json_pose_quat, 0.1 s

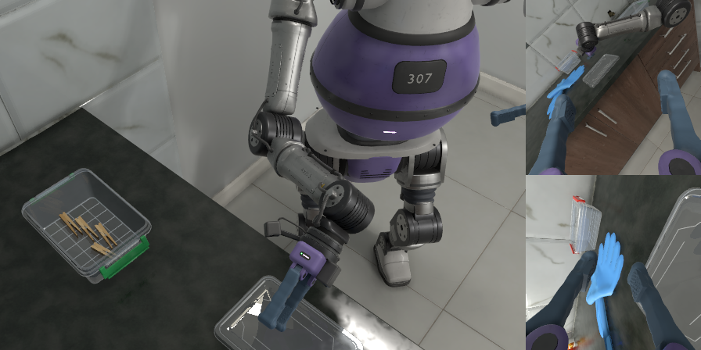R 694 -367 118, 65 -60 -46, -32 33 -89, 40. L 413 96 226, 23 -94 -25, -94 -14 -32, 100. Camera 1072 -416 872, -67 5 -74, 7 100 0
{"right": {"position": [0.694, -0.367, 0.118], "rotation": [0.214, -0.334, 0.786, -0.474], "gripper": 0.040}, "left": {"position": [0.413, 0.096, 0.226], "rotation": [0.292, 0.533, -0.586, 0.536], "gripper": 0.100}}

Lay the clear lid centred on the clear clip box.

{"right": {"position": [0.686, -0.348, 0.090], "rotation": [0.178, -0.341, 0.818, -0.427]}}
